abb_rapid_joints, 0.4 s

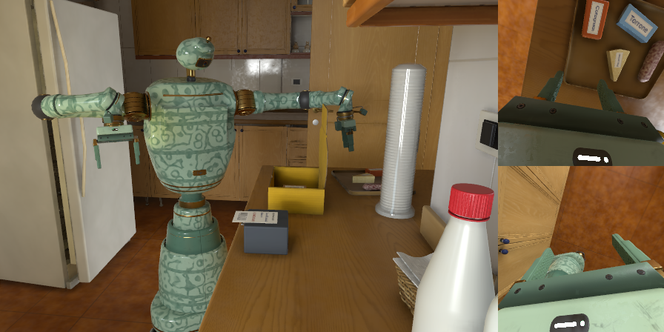R joints 125 86 -107 138 -127 99 -158, 384 -338 151, 34 1 -94, 1 -100 -1, 110. L joints 121 90 -107 96 120 -116 -67, 395 584 131, 5 16 -99, 93 -36 -1, 65. Torso joints 323. Base. Camera 1652 -420 451, -89 38 -25, 40 92 0
T_ROB_R: MoveAbsJ [124.9,85.9,-107.4,138.4,-127.1,99.2,-157.8], vmax, fine, tool0;
T_ROB_R: g_MoveTo 110.0;
T_ROB_L: MoveAbsJ [121.1,90.0,-107.3,96.1,119.9,-115.5,-67.3], vmax, fine, tool0;
T_ROB_L: g_MoveTo 64.5;
Set_torso [322.6];
Set_base [0.0,0.0,0.0];

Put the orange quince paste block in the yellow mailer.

T_ROB_R: MoveAbsJ [121.2,86.0,-103.6,138.4,-127.4,99.6,-158.0], vmax, fine, tool0;
T_ROB_L: MoveAbsJ [120.4,80.2,-114.7,69.3,117.3,-101.1,-88.3], vmax, fine, tool0;
Set_base [0.1,-0.1,0.0];
